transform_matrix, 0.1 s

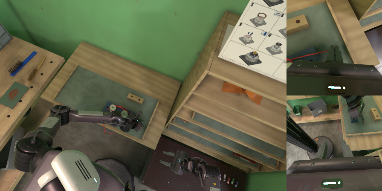R 316 -278 226, -1 77 -64, 100 0 -1, 41. L 500 -73 72, 52 -27 -81, -46 -89 0, 2. Base. Camera 136 -138 1282, 41 9 -91, 40 -91 8
right matrix: 0.003 1.000 -0.005 0.316 0.641 0.002 0.768 -0.278 0.768 -0.006 -0.641 0.226; gripper: 0.041
left matrix: 0.721 -0.457 0.521 0.500 -0.369 -0.890 -0.270 -0.073 0.587 0.002 -0.810 0.072; gripper: 0.002
base: 0.000 0.000 0.000

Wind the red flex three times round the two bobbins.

right matrix: 0.003 1.000 -0.005 0.316 0.641 0.002 0.767 -0.278 0.767 -0.006 -0.641 0.225
left matrix: 0.720 -0.480 0.501 0.454 -0.393 -0.877 -0.276 -0.060 0.572 0.002 -0.821 0.070; gripper: 0.000
